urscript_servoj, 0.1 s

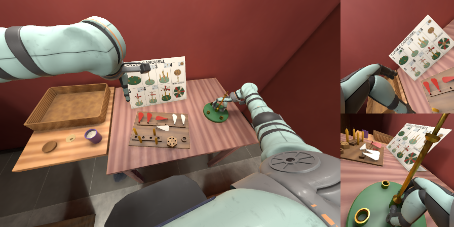R joints 35 53 0 33 124 -106 -33, 459 -506 31, -24 33 -91, 81 59 0, 10, tips 14 22 91, 15 51 92, 5 37 62. L joints 106 41 -72 111 105 -112 128, 468 -2 335, 0 0 -100, -100 0 0, 81, tips 13 10 103, 18 -89 104, 3 -90 105. Torso joints 248. Camera 131 -30 606, 55 -24 -80, -35 -94 4
servoj([0.6122, 0.9188, 0.0003, 0.5810, 2.1656, -1.8449, -0.5740]) # right
rq_move(224) # right
set_thumb([0.014, 0.022, 0.091]) # right
set_index([0.015, 0.051, 0.092]) # right
set_middle([0.005, 0.037, 0.062]) # right
servoj([1.8528, 0.7161, -1.2532, 1.9288, 1.8373, -1.9508, 2.2407]) # left
rq_move(0) # left
set_thumb([0.013, 0.010, 0.103]) # left
set_index([0.018, -0.089, 0.104]) # left
set_middle([0.003, -0.090, 0.105]) # left
set_torso([0.248])

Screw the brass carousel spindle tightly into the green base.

servoj([0.3876, 0.9391, 0.0624, 0.8987, 2.1058, -1.5631, -0.3815]) # right
rq_move(255) # right
set_thumb([0.015, 0.030, 0.088]) # right
set_index([0.016, 0.045, 0.088]) # right
set_middle([0.005, 0.037, 0.060]) # right
servoj([1.8547, 0.7162, -1.2538, 1.9309, 1.8388, -1.9519, 2.2436]) # left
